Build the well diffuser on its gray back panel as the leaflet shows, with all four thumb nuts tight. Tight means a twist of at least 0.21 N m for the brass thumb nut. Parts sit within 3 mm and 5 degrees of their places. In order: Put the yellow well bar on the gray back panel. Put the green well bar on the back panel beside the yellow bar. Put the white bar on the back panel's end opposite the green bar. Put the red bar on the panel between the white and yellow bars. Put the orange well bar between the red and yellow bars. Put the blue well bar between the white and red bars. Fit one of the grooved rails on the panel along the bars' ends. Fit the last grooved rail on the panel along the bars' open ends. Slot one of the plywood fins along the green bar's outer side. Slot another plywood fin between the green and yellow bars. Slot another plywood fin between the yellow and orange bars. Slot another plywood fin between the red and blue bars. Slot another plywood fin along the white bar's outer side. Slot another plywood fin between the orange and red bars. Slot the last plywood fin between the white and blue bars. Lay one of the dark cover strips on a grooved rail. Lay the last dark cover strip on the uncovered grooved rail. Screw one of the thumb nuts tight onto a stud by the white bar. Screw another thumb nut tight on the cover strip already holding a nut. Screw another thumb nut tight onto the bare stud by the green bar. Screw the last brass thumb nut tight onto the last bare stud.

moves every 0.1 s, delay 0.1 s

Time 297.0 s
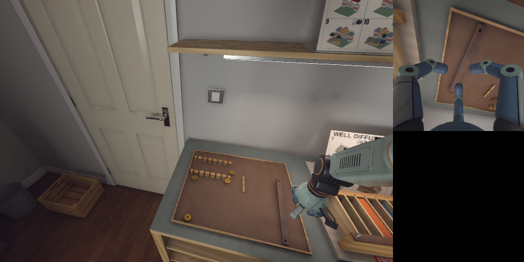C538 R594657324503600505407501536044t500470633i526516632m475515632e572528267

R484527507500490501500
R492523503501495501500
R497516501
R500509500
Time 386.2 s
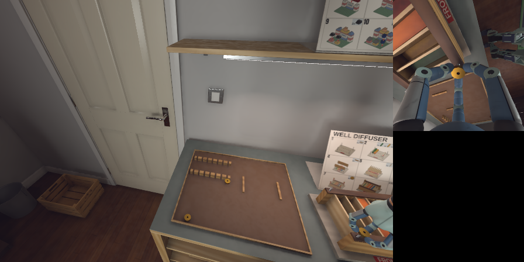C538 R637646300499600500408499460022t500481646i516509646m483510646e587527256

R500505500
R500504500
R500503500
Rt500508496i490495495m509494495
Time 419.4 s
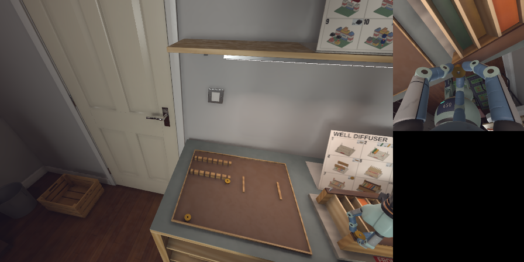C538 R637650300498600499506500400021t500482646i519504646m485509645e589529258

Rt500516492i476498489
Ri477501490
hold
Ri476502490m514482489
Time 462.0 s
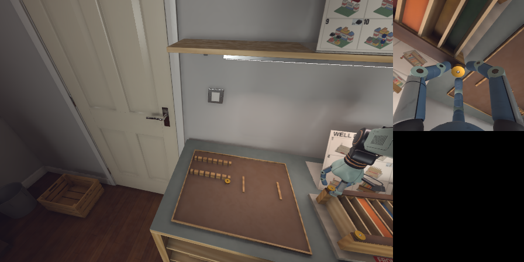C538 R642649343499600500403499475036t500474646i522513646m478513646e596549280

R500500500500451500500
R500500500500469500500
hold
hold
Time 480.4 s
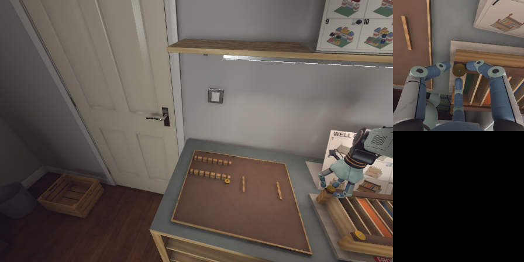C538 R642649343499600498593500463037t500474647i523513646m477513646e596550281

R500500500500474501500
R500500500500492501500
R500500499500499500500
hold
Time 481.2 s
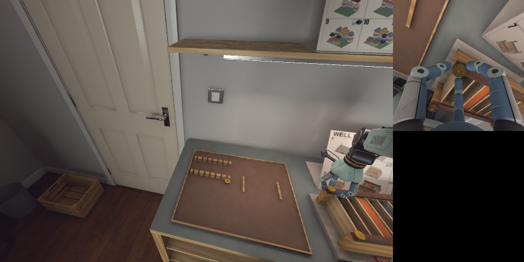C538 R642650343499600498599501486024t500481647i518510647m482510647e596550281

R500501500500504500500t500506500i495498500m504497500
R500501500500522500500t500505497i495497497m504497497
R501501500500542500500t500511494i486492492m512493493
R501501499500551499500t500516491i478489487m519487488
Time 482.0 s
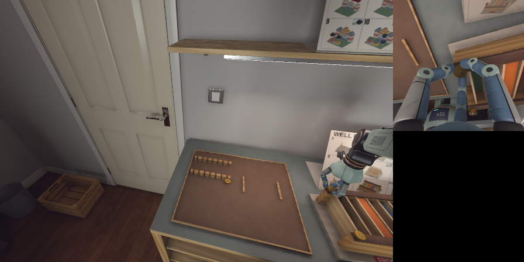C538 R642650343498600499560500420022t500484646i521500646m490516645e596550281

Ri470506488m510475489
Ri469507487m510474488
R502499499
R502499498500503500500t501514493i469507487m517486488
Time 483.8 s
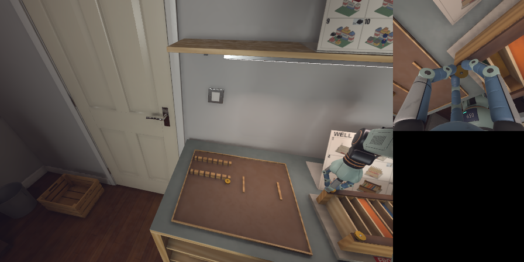C538 R642650344498600500519500402017t500487645i520503646m484502645e596550280

Rt501507496
Rt501507497m523503491
Rt501506497
R502500494499502500500t501506497
R502500494499514500500t501506496
R502501495499526499500t501507496m523503490
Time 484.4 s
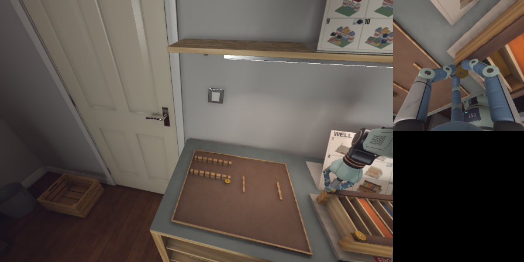C538 R642650344498600500510500401017t500487645i520502646m484504645e596550280

R501501495499532499500t501507497
R501500494500531500500t501506497m523500490
R501500493500519500500t501506497m522499490
R501500494499507500500t501505497m521497490
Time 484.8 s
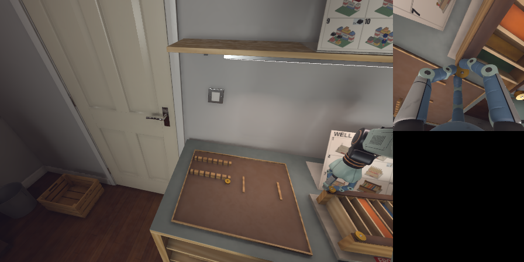C538 R642650344499600500472500404015t500488644i518499645m485507645e596550280

Rt501505498i472508487
Rt501505498m523496489
Rt501504498
Rt501504498i473508488m523496488
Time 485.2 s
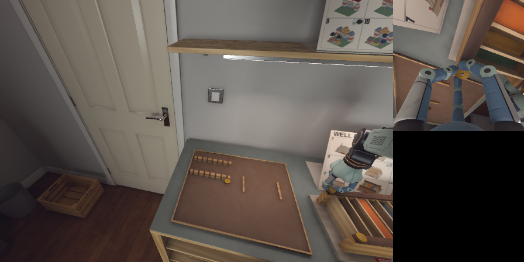C538 R642650344498600500469499405014t500489644i516498644m483508646e596550280

Rt501503499i480504491m518496492
R500498495t500501500i493501498m506499498
R499497495500496500500t500499500i501501500m499500500
R499497496500480500500t500497499i503502500m498502500
R500498497500463500500t500496499i504504500m497504500
R500499498500455500500t500490500i506511501m494508500
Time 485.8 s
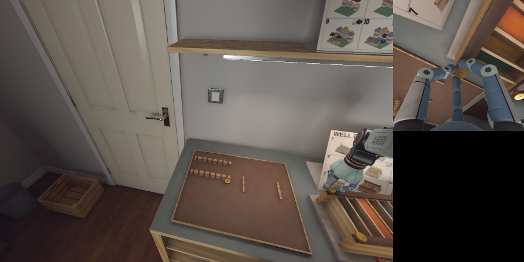C538 R642649344498600500497500400023t500484645i519499644m479508646e596550280

R500499500500453500500t500489501i505513502m494508500
R500500501500453500500t500490501i503511501m496505500
R500500500500454500500t500496501i500506501m501500500
R500500500500454500500t500500501
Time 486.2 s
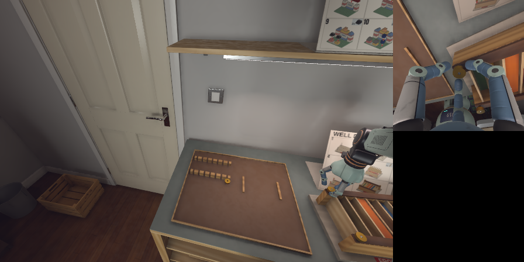C538 R642649343499600499563500422039t500473646i523512646m475515646e596550280

R500500500500454501500
R500501500500454501500
R500500500500457500500
R500500500500474500500
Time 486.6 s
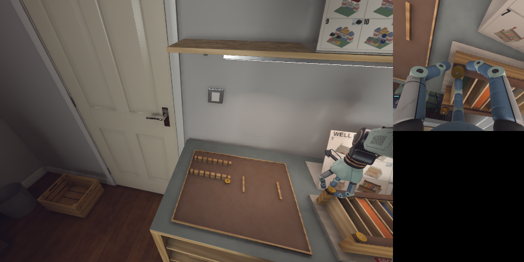C538 R642649344499600498599500484036t500474647i523512646m477513646e596550281

hold
R500500500500499500500
hold
R500500500t500506500i495498500m504498500
R501501499t500512500i490495500m510495500
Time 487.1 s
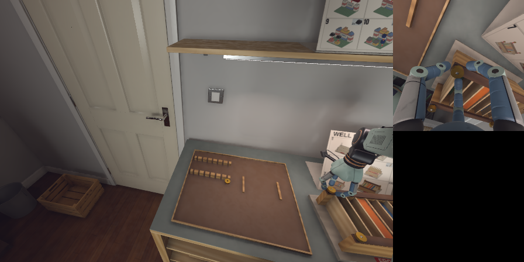C538 R642649344499600498599501487035t500475647i522512646m478513646e596550281

R501502499i490495500m510495500
Rt500503500i495497500m501500500
R500502500500504500500t500504499m502498499
R501502500500522500500t500510495i492495495m511493494
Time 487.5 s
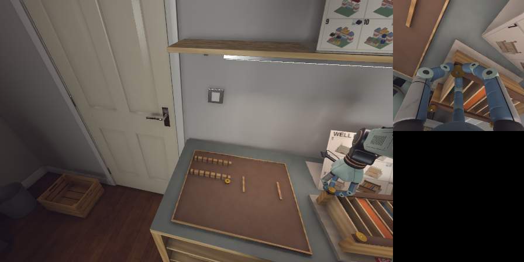C538 R642649343499600498599501486023t500481648i515509647m481512648e596550281

R501501500500542500500t500516493i485491491m519488490
R500501500500550500500t500519490i479490487m523485486
R500500500500549499500t500514494i484497493m514486492
R501500501500531499500t500515493i480499491m512481491
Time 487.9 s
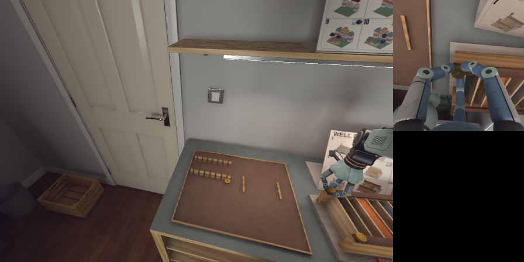C538 R642650343498600499573500432020t500483647i517502646m487516646e596550281

Rt500516492i478501490m511476490
Rt500517491i477502489m513473487
Ri477503489m512472487
Ri477503490m512471487
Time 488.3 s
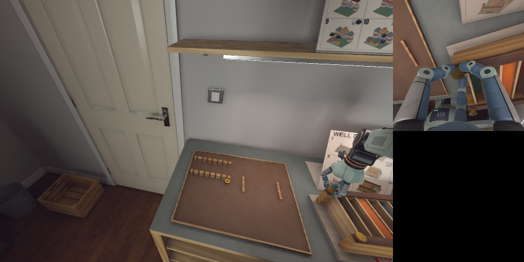C538 R642650343499600499560500420018t500484646i514502645m487517646e596550281

Ri477504490m512470487
R498500499500502500500
R497500499500514500500i480500490m512470486
R497500500500527500500
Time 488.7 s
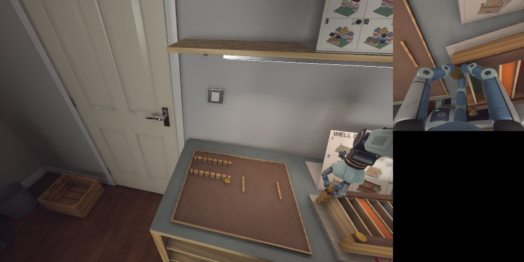C538 R643650343499600499548500412018t500483647i511506645m487517646e596550280

R497500500500532500500t501517491i481500491
R496500500500531500500
R496499500500520500500t501517491i481503491
Rt501518490i480506491m508468487
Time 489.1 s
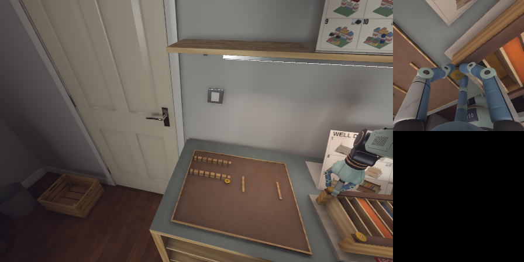C538 R643650343499600500516500401016t500484646i510503644m491519645e596550280

R494499501
hold
Rt501516491i482507492
hold
R493499501500503501500t501516491
R493499501500513501500t501516491
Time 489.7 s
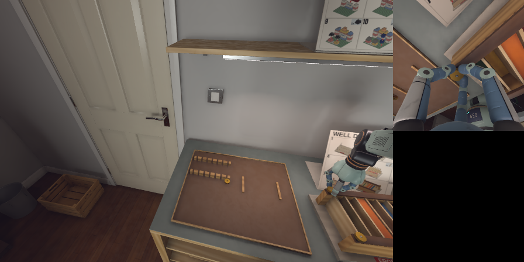C538 R643650343499600499514500401015t500485646i510503644m491519645e596550280

R494499501500521500500t501516492
R494499502500516500500
Rt501515492m506468488
Rt501516492i486499493
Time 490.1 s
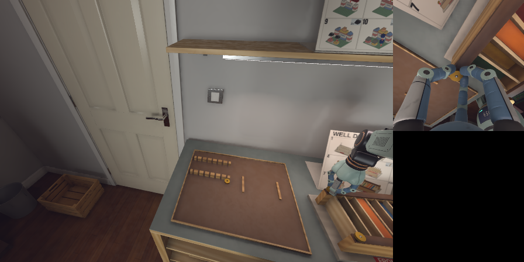C538 R643650343499600500492500400015t500485646i507510644m493518644e596550280

Rt501516491i487498493
Rt501517491i487497493m504469489
Rt501517491
R494499504499502501500t501516491
R494499504499513501500t502516492i487497493
R494499504500522500500t502516491
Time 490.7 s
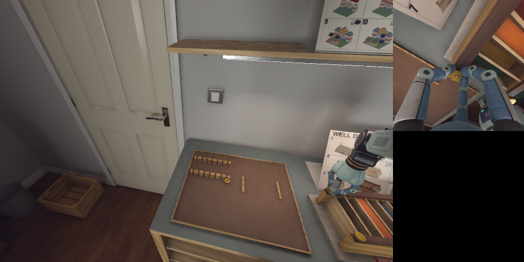C538 R643650343499600499489499401015t500485646i507509644m494518644e596550281

R494499504500516500500t500515492i488488490m509479490
R494499504500506500500
R494499505t500516492i486491490m505480493
Ri484492490m495487501
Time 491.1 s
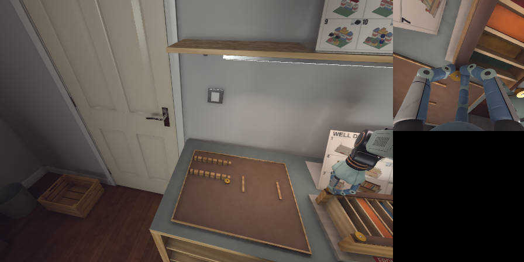C538 R643650343499600499471499404011t500485646i510506644m503514639e596550280

hold
Rt500516492i483491489m494486501
Rt500512494i487493492m497493501
R495498504t500504498i495497497m499497500
R495497504500497501500t500499500i501500500m499500500
R495497503500481501500t500496500i502501500m496501500
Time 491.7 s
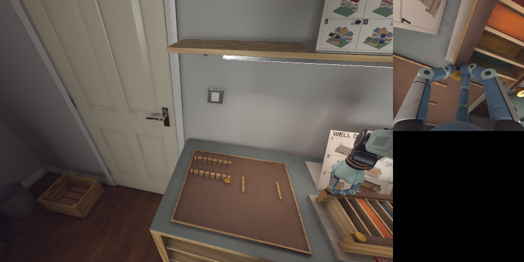C538 R643650343499600499472499404015t500485646i512508645m504516639e596550280

R496498502501463500500t500494500i503501499m494502501
R497499502501456500500t500490500i507503500m481501505
R498499502500454501500t500491500i509504500m476502506
R499500501500454501500t500495500i510504501m472497507
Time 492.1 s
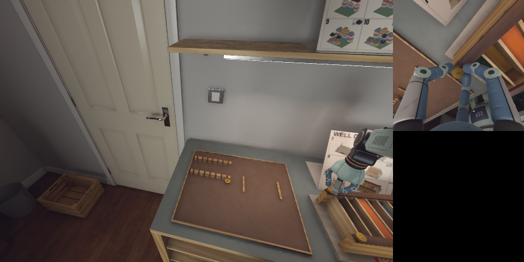C538 R642649343499600499523500403026t500477646i517510645m496519641e596550280

R500501501500454501500i504502501m475496505
R500501500500454500500m484495503
R500500500500455500500t500501501m500497501
R500499500500455501500m507498500
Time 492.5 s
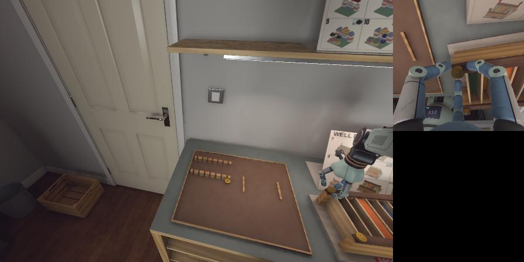C538 R642649343499600498581500441042t500474646i523513646m469514647e596550281

R500500500500458501500
R500500500500474500500
Rm502500500
hold
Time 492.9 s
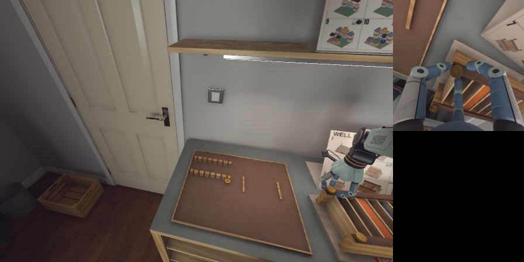C538 R642649343499600498599501486037t500474647i523513646m476513647e596550281

hold
R500502500t500513500i490495501m511494500
R500503500
Rt500506499i490494500m511494499
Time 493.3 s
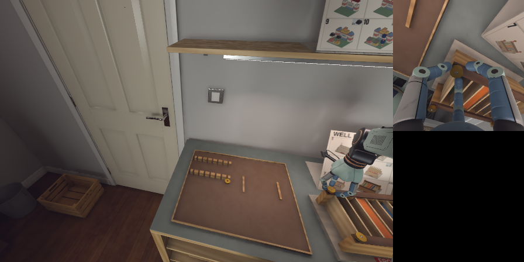C538 R642649343499600498599501486025t500480648i517510647m481511648e596550281

R501501500500503500500t500505496i497498497m506496496
R501502500500522500500t500512493i490494492m515490490
R501502500500542500500t500520489i482490486m523485483
R501500500500550499500t500521489i480491487m522483484
